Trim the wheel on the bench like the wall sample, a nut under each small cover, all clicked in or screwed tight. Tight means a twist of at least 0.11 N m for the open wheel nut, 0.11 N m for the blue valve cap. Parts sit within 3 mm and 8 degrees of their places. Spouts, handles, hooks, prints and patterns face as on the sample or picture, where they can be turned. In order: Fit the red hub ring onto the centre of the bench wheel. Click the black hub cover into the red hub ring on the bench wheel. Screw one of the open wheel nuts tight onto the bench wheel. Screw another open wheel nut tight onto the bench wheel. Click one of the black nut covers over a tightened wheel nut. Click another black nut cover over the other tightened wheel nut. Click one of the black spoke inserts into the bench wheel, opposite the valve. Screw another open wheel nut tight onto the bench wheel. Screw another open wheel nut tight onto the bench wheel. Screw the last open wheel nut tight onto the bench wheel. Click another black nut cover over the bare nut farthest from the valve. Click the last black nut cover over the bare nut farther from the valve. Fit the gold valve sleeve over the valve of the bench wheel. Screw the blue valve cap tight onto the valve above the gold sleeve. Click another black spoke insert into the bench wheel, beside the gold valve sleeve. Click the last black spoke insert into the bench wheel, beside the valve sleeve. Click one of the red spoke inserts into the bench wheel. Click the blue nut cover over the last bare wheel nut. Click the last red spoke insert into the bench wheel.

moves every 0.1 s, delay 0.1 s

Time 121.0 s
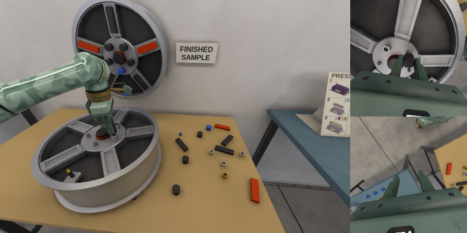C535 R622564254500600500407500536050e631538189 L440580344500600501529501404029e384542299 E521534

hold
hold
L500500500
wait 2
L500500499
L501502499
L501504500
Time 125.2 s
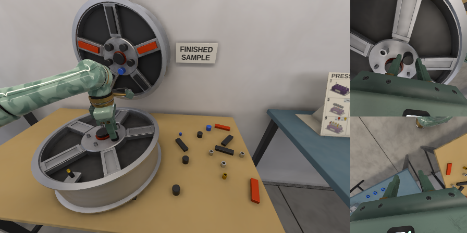C535 R622564255500600500407500536050e631538189 L443582343501600501529501404038e385542300 E521534

L538486481
L544493477
L546498475
L546500475
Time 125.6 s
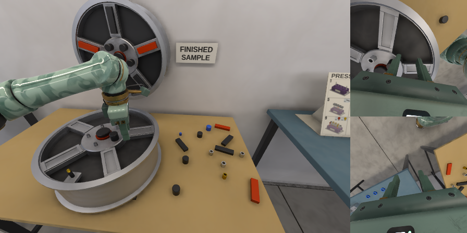C535 R622565255500600500407500536050e631538189 L461578333500600501529501404041e394538308 E521534

L546502475
L546505476499500500503e534493519
L544513477
L540522479
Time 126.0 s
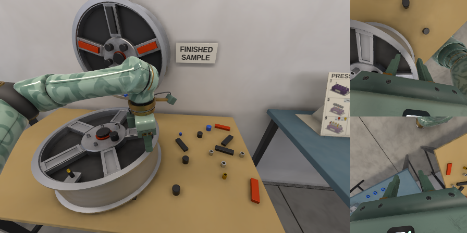C535 R622565255500600500407500536050e631538189 L481581323499600500529500404044e410536317 E521534

L535532481
L529539484500500499503
L523544487
L518546490
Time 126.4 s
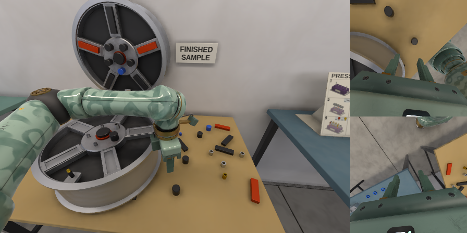C535 R622565255500600500407500536050e631538189 L495597316499600500529500404047e423546321 E521534

L514544492
L510539495
L505533497
L501526499
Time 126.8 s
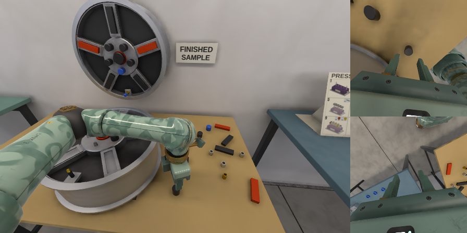C535 R622565255500600500407500536050e631538189 L500615313500600500529500404047e428558321 E521534

L499517500
L498510500
hold
hold
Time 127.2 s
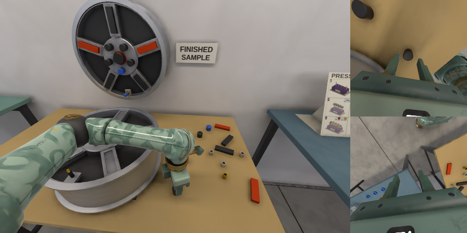C535 R622565255500600500407500536050e631538189 L499620313500600500529500404047e427561320 E521534

hold
L500500500
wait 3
L500506500
L500513500
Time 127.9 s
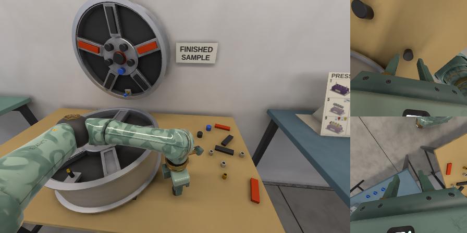C535 R622565255500600500407500536050e631538189 L500620314500600500529500404047e427562320 E521534

L499516500
L499514500
L500510500
L500506499
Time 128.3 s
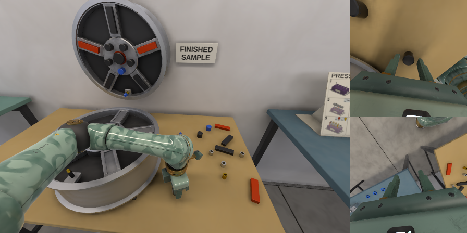C535 R622565255500600500407500536050e631538189 L499627314500600500529500404047e427566319 E521534

L499503499
hold
L500499500
L500499500500500500460
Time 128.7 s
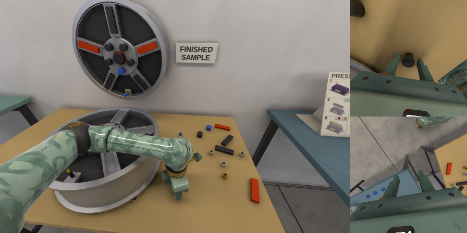C535 R622565255500600500407500536050e631538189 L499628314500600500529500404047e427567319 E521534

L500499500500500500460
L500500500500500500471
hold
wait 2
L500491499
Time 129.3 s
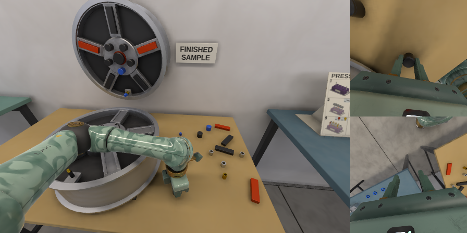C535 R622565255500600500407500536050e631538189 L499628314500600500529500404029e427567319 E521534

L500480500
L500467501
L498457503
L491454507500498500500
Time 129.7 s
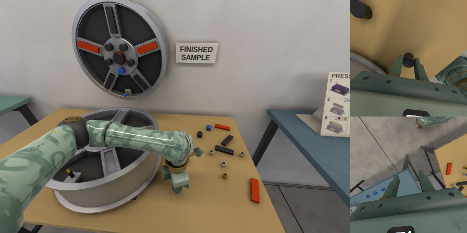C535 R622565255500600500407500536050e631538189 L499617314500600500529500404029e426558321 E521534

L483454512500494500500
L478455516500490500500
L475456518500488501500
L473457519499487501500
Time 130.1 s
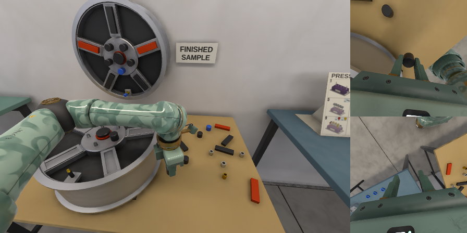C535 R622565255500600500407500536050e631538189 L492597320501600501539500408029e417544320 E521534

L472459520499486501500
L469464523500486500500
L465469526500486500500
L461477528500486501500
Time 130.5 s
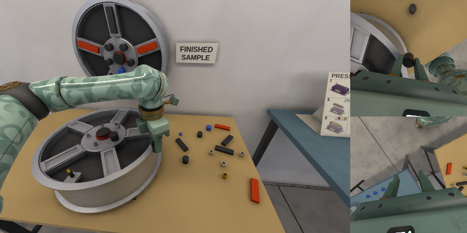C535 R622565255500600500407500536050e631538189 L479580329501600500557500418029e406535315 E521534

L459484529500487501500
L458491530500487501500
L457497532501486501500
L457500532501486500500
